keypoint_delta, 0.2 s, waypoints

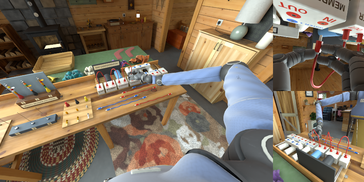R -58 618 858, -66 28 70, -71 7 -70, 5, tips 0 -17 159, 15 15 161, -15 6 160. Base. Head -16 46. Camera 761, 0 71 70, 100 0 0

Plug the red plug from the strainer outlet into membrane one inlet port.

R500501499495500497503499504t500504497i500496498m500498499 B500500500
